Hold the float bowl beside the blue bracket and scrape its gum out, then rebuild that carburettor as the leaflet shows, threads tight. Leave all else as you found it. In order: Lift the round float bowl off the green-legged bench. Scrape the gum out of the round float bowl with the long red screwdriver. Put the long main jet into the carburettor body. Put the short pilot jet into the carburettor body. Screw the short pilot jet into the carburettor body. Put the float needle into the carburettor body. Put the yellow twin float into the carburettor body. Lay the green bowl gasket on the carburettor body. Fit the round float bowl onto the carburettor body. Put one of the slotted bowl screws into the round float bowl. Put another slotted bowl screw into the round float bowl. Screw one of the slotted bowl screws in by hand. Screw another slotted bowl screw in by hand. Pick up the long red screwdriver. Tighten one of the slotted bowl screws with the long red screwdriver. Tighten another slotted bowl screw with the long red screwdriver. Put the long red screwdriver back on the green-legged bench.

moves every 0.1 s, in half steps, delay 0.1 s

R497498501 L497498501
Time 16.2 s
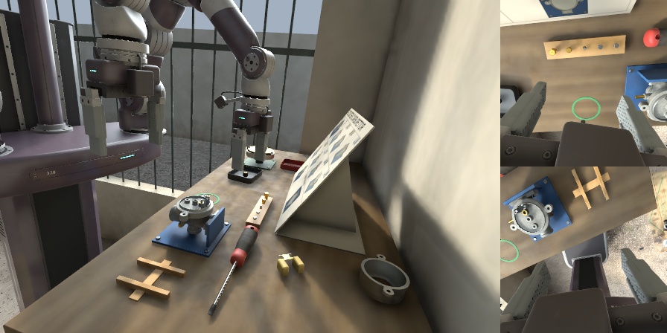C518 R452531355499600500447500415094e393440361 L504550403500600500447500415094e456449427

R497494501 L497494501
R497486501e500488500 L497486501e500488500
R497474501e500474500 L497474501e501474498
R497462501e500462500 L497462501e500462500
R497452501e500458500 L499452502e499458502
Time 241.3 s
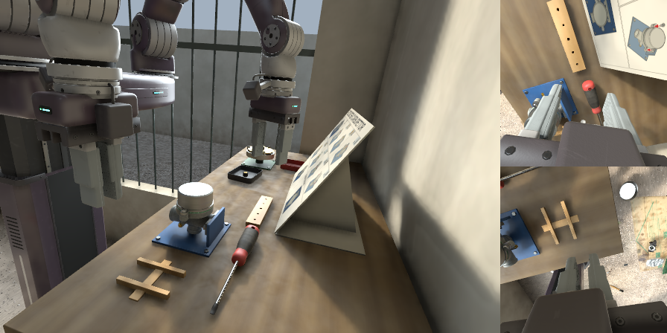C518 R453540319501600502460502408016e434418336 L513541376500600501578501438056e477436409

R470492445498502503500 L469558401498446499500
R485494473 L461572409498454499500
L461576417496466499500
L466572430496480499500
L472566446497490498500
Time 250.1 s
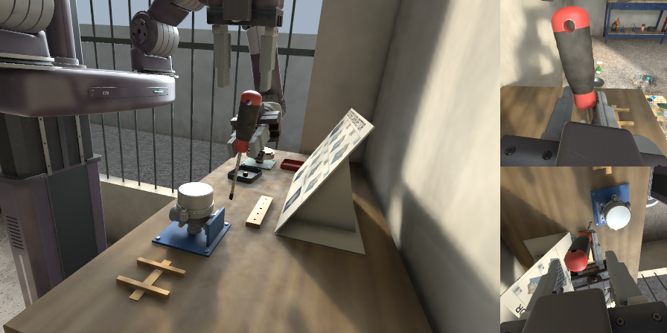C518 R497503353505598517404500528056e439408356 L499529357474524407408523531028e491452423

L501500503496502485500
hold
L499498502499500497500
hold
hold
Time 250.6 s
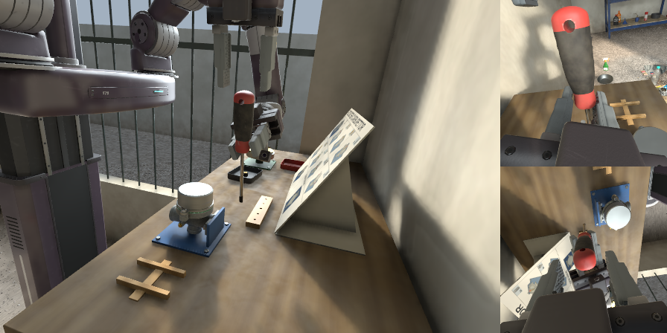C518 R498503353505598517404500528056e439408356 L500530357475525406411533532028e491452423

R498512503
R500528507
R499542512
R499552512
R499550512500500500500
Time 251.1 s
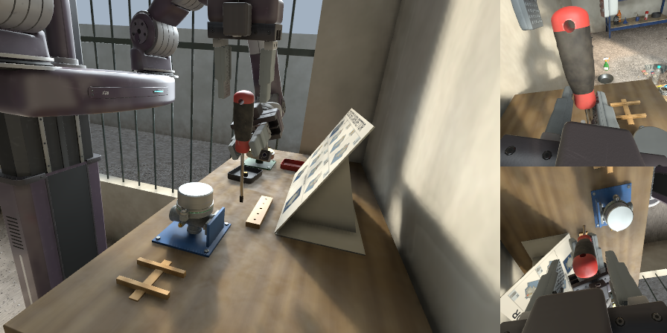C518 R498510355505598517404500528056e443411356 L500530357475525406411533532028e491452423

R499544509 L497498501
R498532506500500500500
R498520506
R498510503
hold
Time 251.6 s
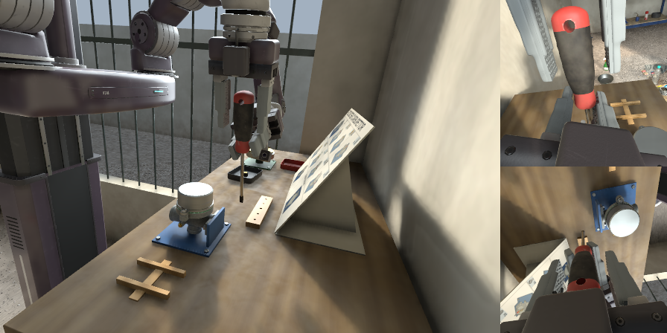C518 R498520357504598517404499528056e447415355 L500530357475525406411533532028e491452423

hold
hold
R499496502500500500460
R499498502500500500460
R499498502500500500465
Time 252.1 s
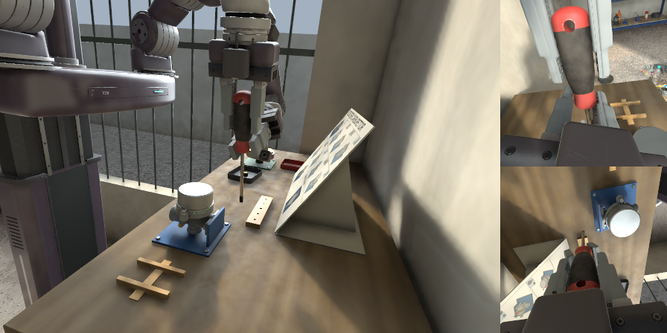C518 R498520357504598517404499528033e447415355 L500530357475525406411533532028e491452423

hold
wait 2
L497498501500500500532
hold
hold
R497498501
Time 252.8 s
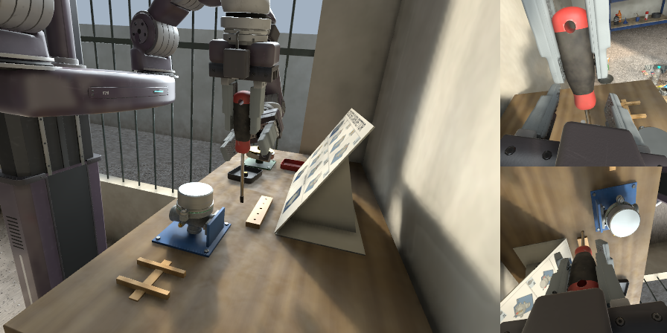C518 R498520357504598517404499528032e447415355 L500530357475525406411533532060e491452423

L500498507
L503494514
L505492528
L508488542
L511488558503490499500
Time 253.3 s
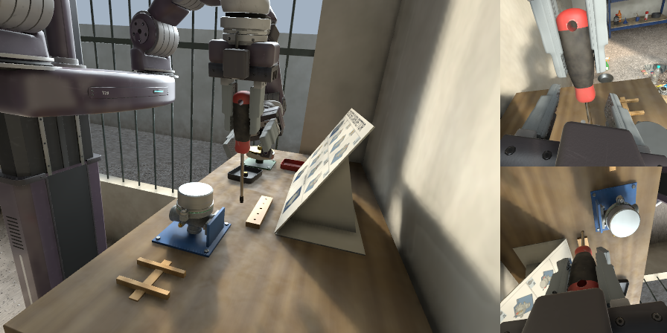C518 R498520356504598517404499528032e447415355 L501528362475525406411533532060e492450427

L514492575506470502500
R496496502499494497500 L513498594515450503500
R493492503498486496500 L509508613526434508500
R491488503496472495500 L505514630535422512500
R489486502495452494500e496500502 L503518639541416514500e448432544
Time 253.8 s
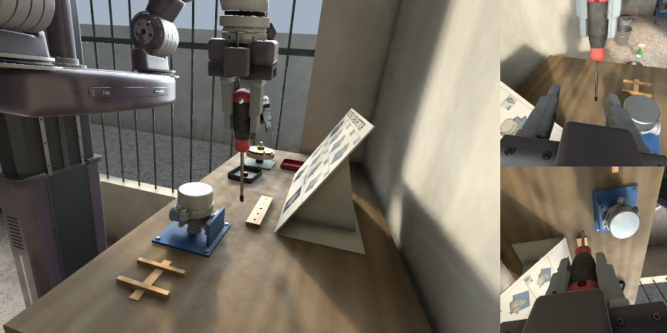C518 R498519357505599516401502517032e446414356 L505529390521541411404526490060e485437443

R486484503494432491500 L502522645545414519500
R483482503492416490500 L498522650548412526500
R479480502491408489500 L492522655549412531500
R474480502491406489500 L485518655549414539500
R469482503491406492500 L478518650541420550500
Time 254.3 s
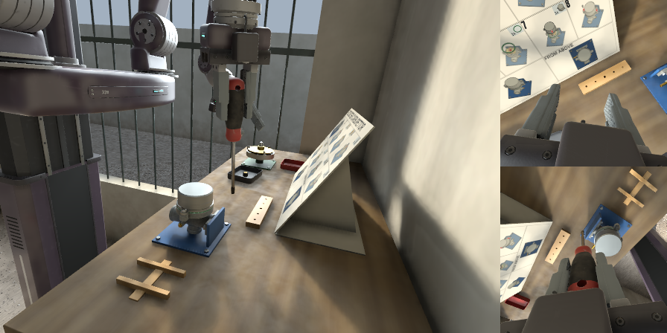C518 R493514358504599512419510443032e441411358 L504534430554579471431522431060e469420448

R464482502490404493500 L473516647527424563500
R463484501492406494500 L470514638512430567500
R458488500492404494500 L471510629502434564500
R458492500492404494500 L476506605496446551500
R460498501492406497500e483496503 L482504578495462535500e533506554
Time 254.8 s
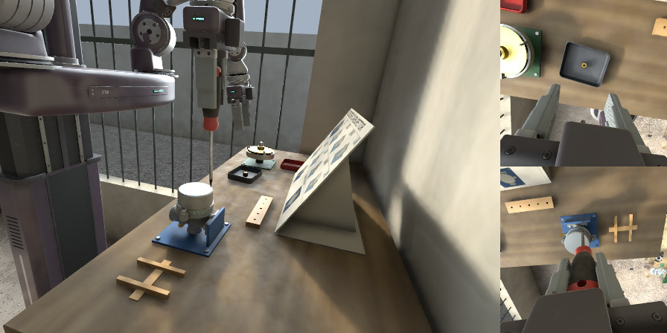C518 R483511358502600506496506400032e431407360 L497538464509600501475503403060e471415460

R463502501491406499500 L487500550498476520500
R467502502492404497500 L492500521
R474504502494412498500
R478504500494422501500
R483504500497442501500
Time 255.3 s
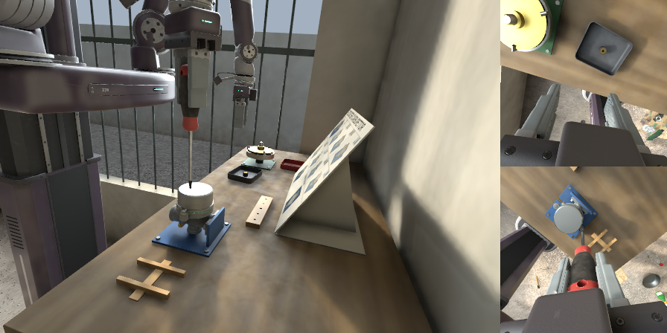C518 R475512358500600501572500430032e427405361 L495539471499600500485500401060e474415465

R487504501497462501500
R493502500497480501500
R496502499500492500500
R497502501500474500500
R496502499500434500500
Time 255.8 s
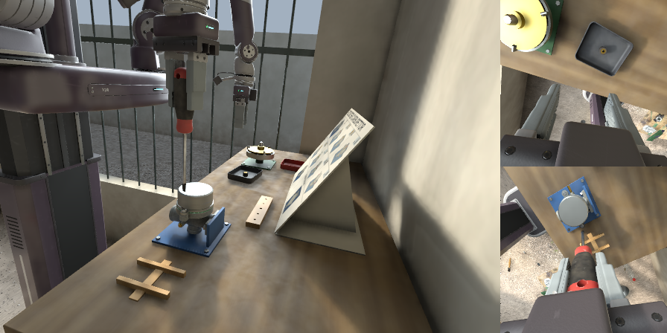C518 R474513359500600500588500452032e427406362 L496539471499600500485500401060e474415465

R496502499500404500500
R496502499500394500500
R496500499498394499500
R496500499498392499500
R496500499500392500500
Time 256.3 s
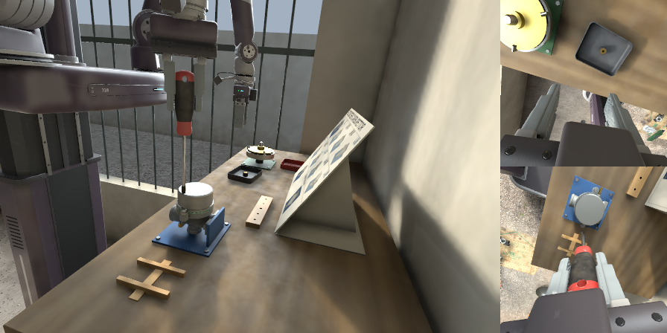C518 R473514359500600500589500545032e427406362 L496539471499600500485500401060e474415465

R496502499500394500500
R497500498500418500500
R498498499500458500500
R498498499
hold
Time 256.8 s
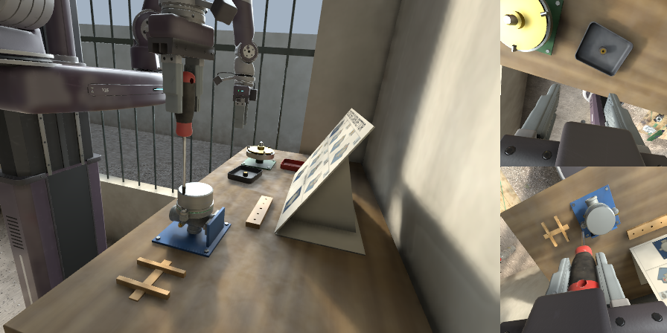C518 R473515359500600500549500587032e427406361 L496539471499600500485500401060e474415465

hold
hold
L498498499
L498498496
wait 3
R493516503500510500500
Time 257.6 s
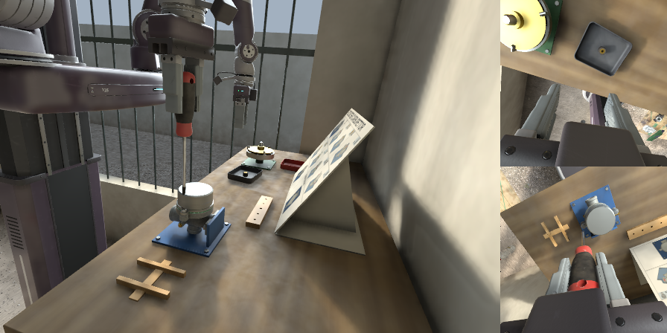C518 R473515359500600500550500587032e427406361 L496538470499600500485500401060e474415465

R492534504500520500500
R495534504500526500500
R497526501501530498500
R498520499501528498500
R497514501500522500500
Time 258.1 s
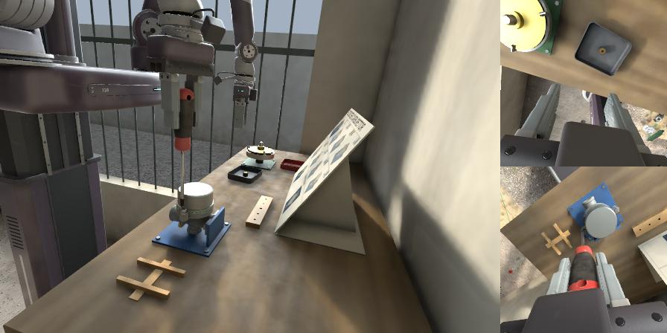C518 R472522359500600500567499574032e433409361 L496539471499600500485500401060e474415465

R497508501500512500500
R496508499500504500500 L498500499
hold
hold
R497498498500464500500
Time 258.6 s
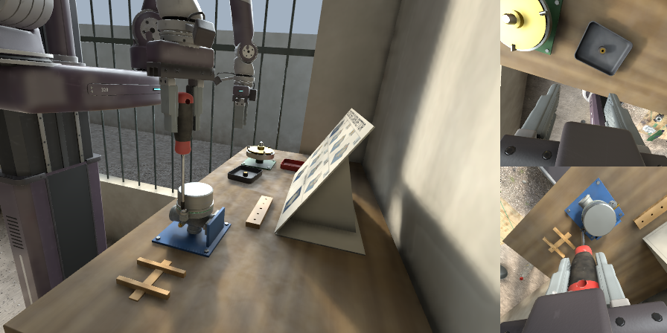C518 R473523359501600500573500568032e433409361 L495539471500600500485500401060e474415465

R497490498500436500500
R498492499500452500500
R497500501
R493502503 L497498501
R493502503
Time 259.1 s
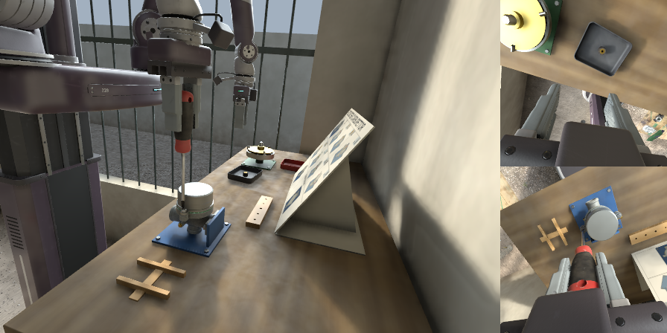C518 R472522359501600500548500588032e432409361 L496539470500600500485500401060e474415465

R502500497
R507500493
R498498499
R488498504
R494500501
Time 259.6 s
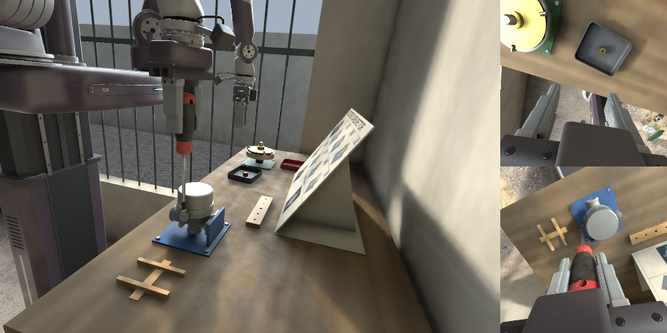C518 R472523359501600500548500588032e432409361 L496539471499600500485500401060e474415465

R505500496
R499500497500500500500
R491500503
R496500499
R505500496
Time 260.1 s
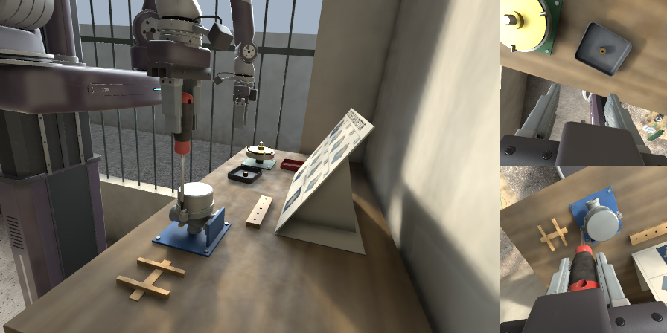C518 R472523359501600500548500588032e432409361 L496539471499600500485500401060e474415465

R501502498
R491502503
R492502502500494500500
R498504499502488501500
R501506498500482500500
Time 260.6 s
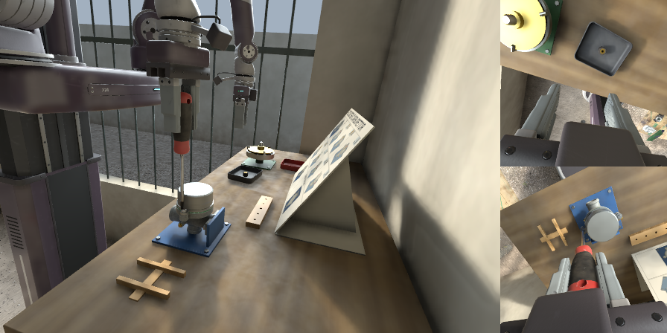C518 R472523359501600500545500589032e433409361 L495539471500600500485500401060e474415465

R499508497500486500500
R499510497500518500500
R500510500500548500500
R498510499500540500500
hold
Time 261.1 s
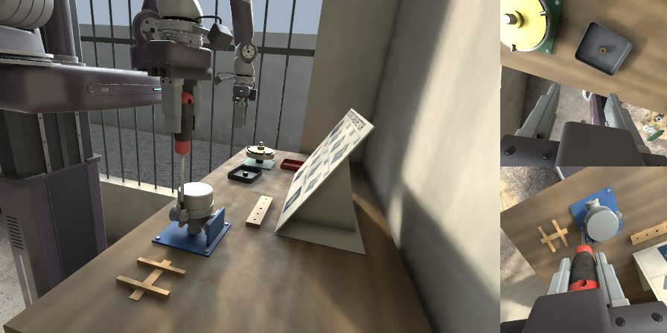C518 R472523359500600500557500582032e433409361 L495539471500600500485500401060e474415465

hold
hold
R498496499
R498486499500498500500
R497484501500484500500
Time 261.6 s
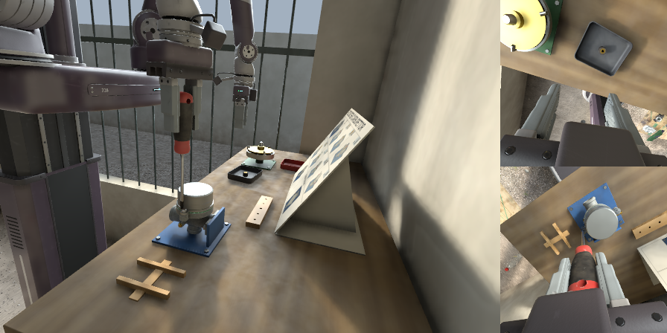C518 R472522359500600500559500581032e432408361 L496539471499600500485500401060e474415465

R496490502500474500500
R496496502500480500500
hold
hold
hold
hold
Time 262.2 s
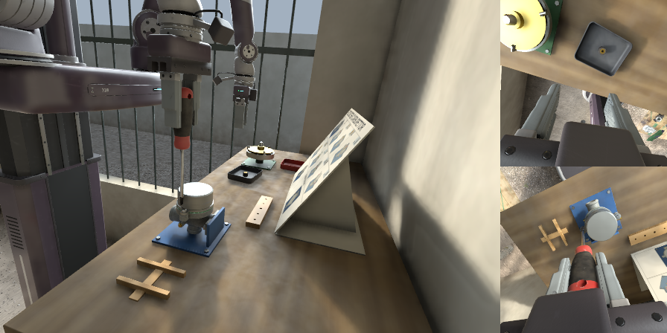C518 R472521360500600500548500588032e431408362 L496539471499600500485500401060e474415465

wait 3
R499504497499508497500
R501510496499516497500
R497508498
R496504499
R502500497
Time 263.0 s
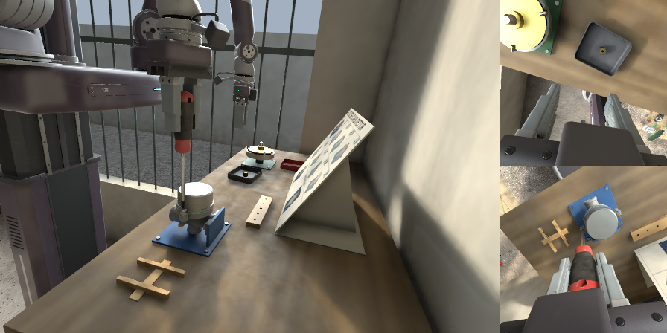C518 R472523359501600500554500584032e432409362 L496539471499600500485500401060e474415465

R506500495
R498500499
R489498505
R494498501
R503500495500500500500
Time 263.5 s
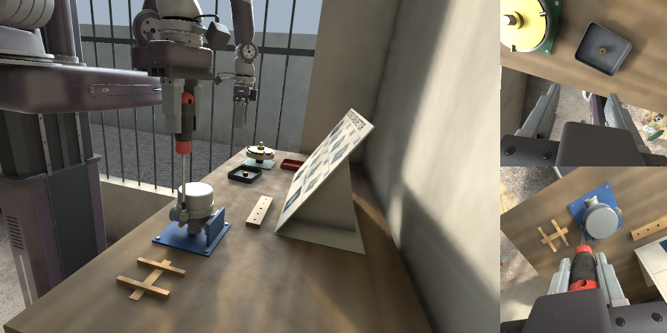C518 R472523359501600499554500584032e432409361 L496539471499600500485500401060e474415465

R499500497
R491500503
R496500499
R503500495
R499500497
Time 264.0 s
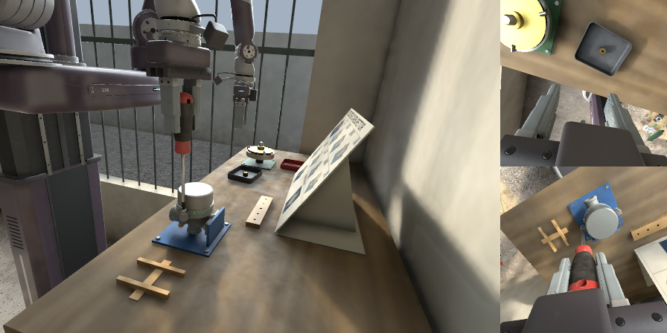C518 R473523359502600500554500584032e433409361 L495539471500600500485500401060e474415465

R492500504
R497502501
R505502493
R499502497
R491502503
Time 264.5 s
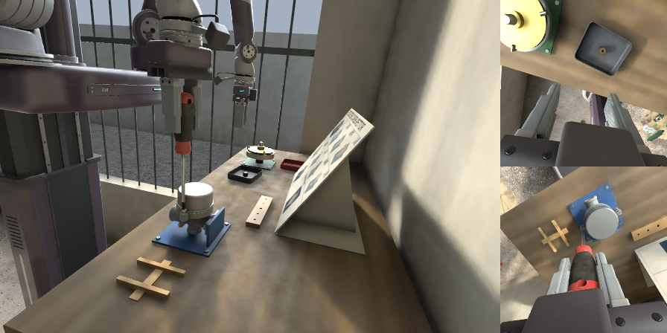C518 R473523359501600500554500584032e433409361 L495539471500600500485500401060e474415465

R493504503500496500500
R498504499502488501500
R499506497502482501500
R499508497500486500500
R498510499500518500500
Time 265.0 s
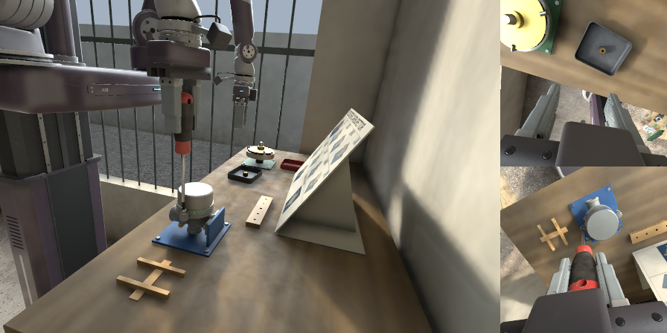C518 R472523359502600499546500589032e433409361 L495539471500600500485500401060e474415465

R500510500500548500500
R501506498502538501500
hold
R498506499501504498500
hold
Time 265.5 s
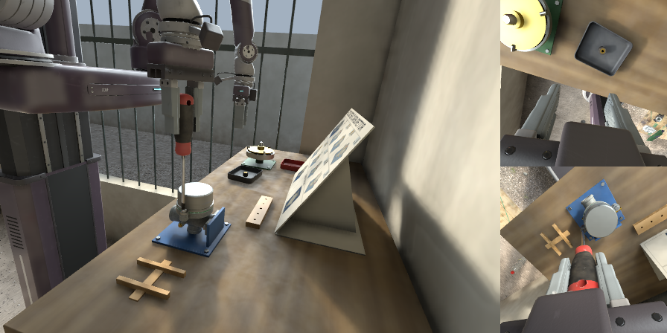C518 R473523359501600499565500576032e433409361 L495539471500600500485500401060e474415465

hold
R500506500500544500500
R501506498502588501500
R501506498503604499500
R499506497501604498500
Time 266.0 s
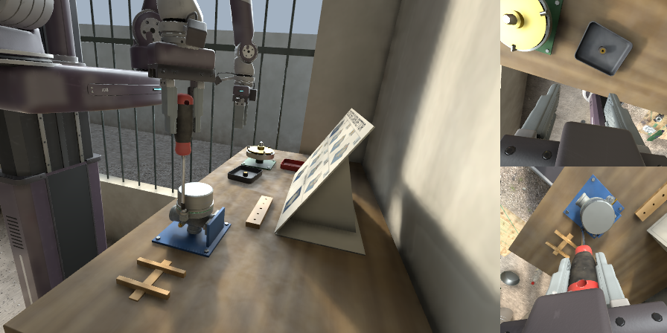C518 R473523359500600499591500542032e434409362 L495539471500600500485500401060e474415465

R498506499500606500500
R499506497500606500500
R499506497500606500500
R499506497500604500500
R498506496500606500500
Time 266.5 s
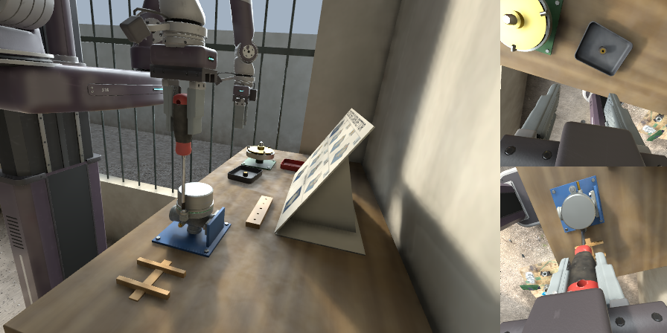C518 R473523359500600499590500456032e434409362 L495539471500600500485500401060e474415465

R498506496500608500500
R498506496500608500500
R498506496502606501500
R498506496502606501500
R496506495502608501500
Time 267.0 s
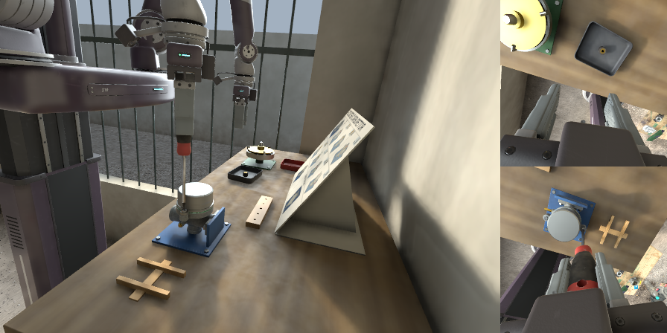C518 R474523359499600500502500400032e435410361 L495539471500600500485500401060e474415465

R495506497500608500500
R495506497500608500500
R495506497502606501500
R495506497502608501500
R494506498502608501500
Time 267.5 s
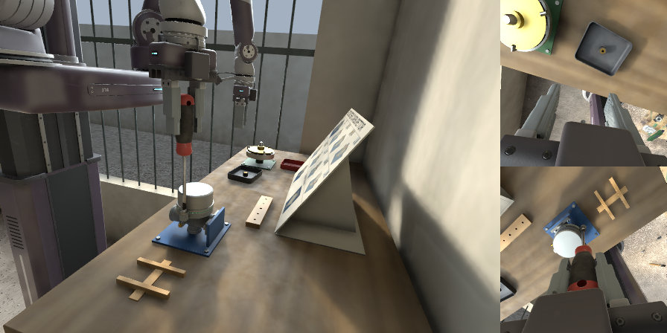C518 R473523358500600501418500443032e434409361 L495539471500600500485500401060e474415465

R496506499502602501500e497506501
R496506499502566501500
hold
hold
hold
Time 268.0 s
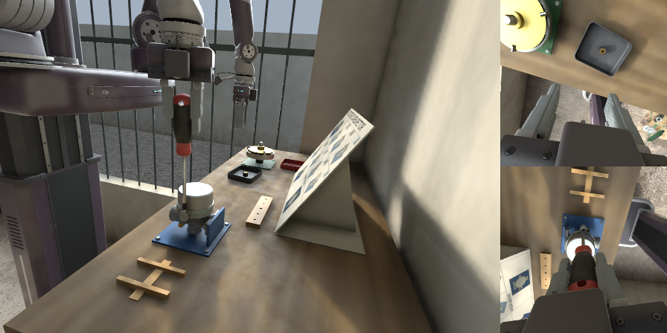C518 R473523358501600501400501497032e433410361 L495539471500600500485500401060e474416465

R497498498502498501500
R497492498502492501500
R497484501
R499480502500490500500
R498480499500454500500
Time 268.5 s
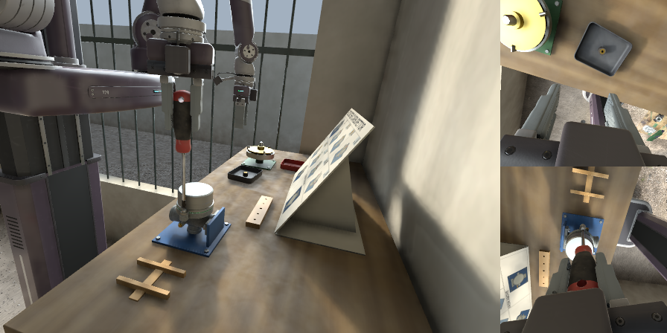C518 R473521358500600502400500492032e431409361 L496539471499600500485500401060e474416465

R498478496500416500500
R499470494498400499500
R498466496497396501500
R500468507499394502500
R506476523500396500500
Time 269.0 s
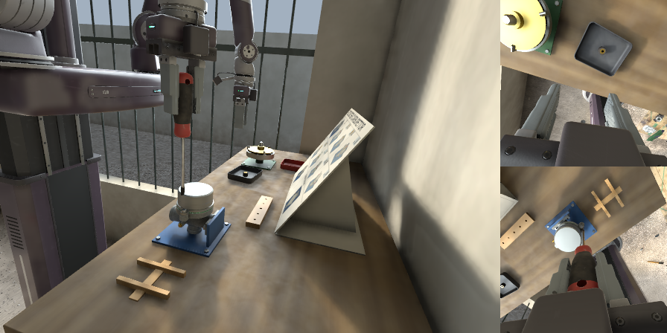C518 R473513358499600500445500417032e427406361 L496539471499600500485500401060e474416465

R511486544500396500500e507492515 Le498500499
R514494561500396500500e510496510 Le506498502
R515500569500396500500e517502524 Le506498502
R514500571500396500500
R513502565500396500500
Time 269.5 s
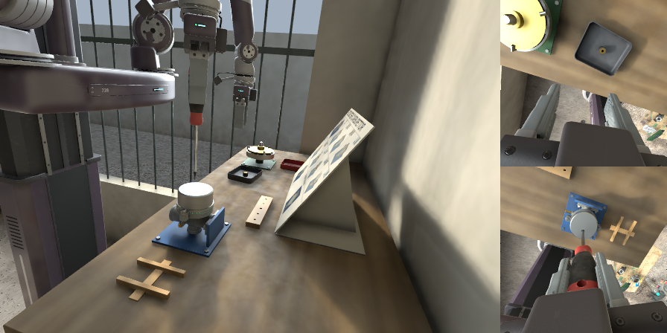C518 R477512374499600498540499408032e430406367 L496539471499600500485500401060e474415465

R512506557503394499500
R507514536503394499500
R501522516501396498500
R496528502500396500500
R493530495500396500500
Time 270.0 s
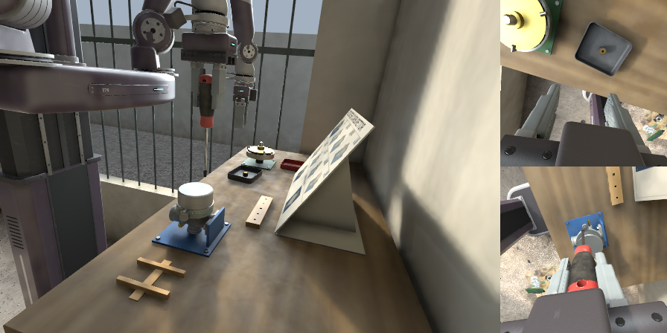C518 R479516383500600499596500474032e434408371 L496539471499600500485500401060e474415465

R495524494500396500500
R496516495498402499500
R497508498499440497500
R496500499501478498500
hold
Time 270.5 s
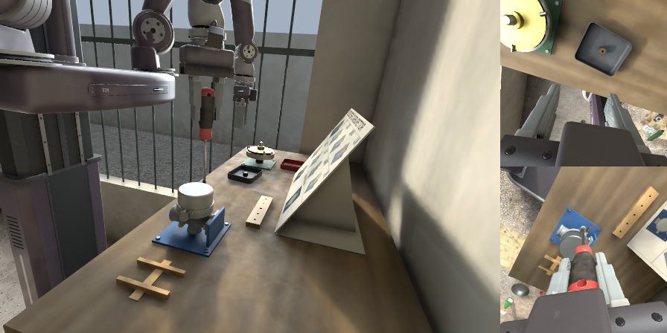C518 R479521382501600499587499548032e436410372 L496539471499600500485500401060e474415465

hold
R500506493
R500512490
R499508494
R497502501
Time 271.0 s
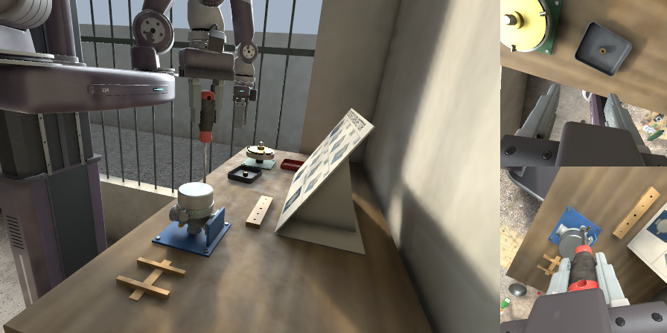C518 R479523381501600499588499548032e438411371 L496539471499600500485500401060e474415465

R499500494
R502500490
R498498499
R493498507
R494500501
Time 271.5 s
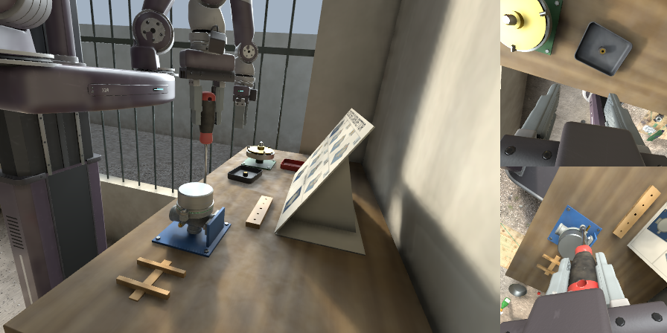C518 R479523381501600499587499548032e438411372 L496539471499600500485500401060e474415465

R501500491
R499500497
R494500505
R497500501
R501498491
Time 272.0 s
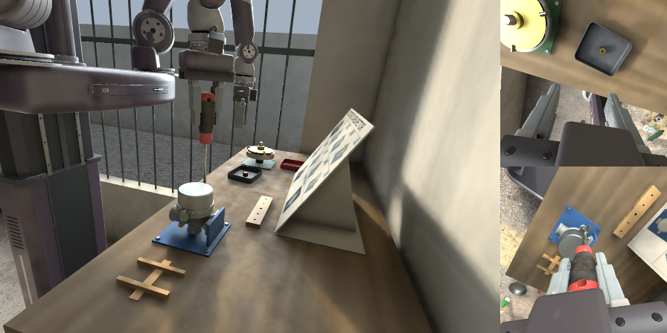C518 R479523381501600499587499549032e438411372 L496539471499600500485500401060e474415465

R497498498
R493498507
R497498501
R501498491
R499500497
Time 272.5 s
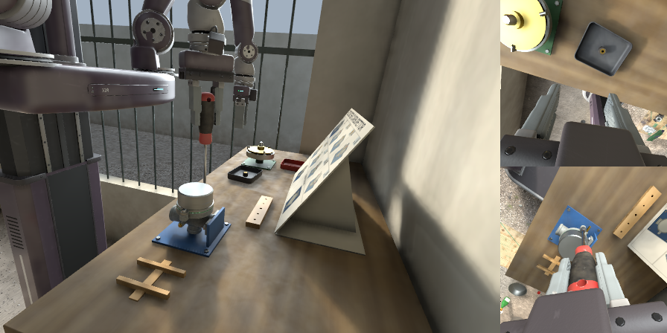C518 R479523380501600500587499549032e438411371 L496539471500600500485500401060e474415465

R493500507
R494500505498494499500
R497502498502488501500
R499502494502482501500
R498504496500486500500
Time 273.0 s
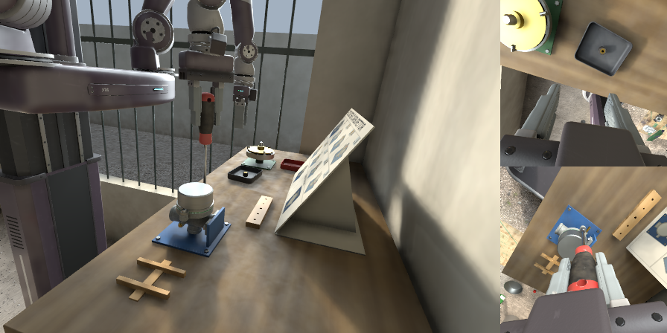C518 R479523381501600499583499555032e438411371 L496539471500600500485500401060e474415465

R499506497500518500500
R499506497500548500500
R498508499500540500500
hold
hold
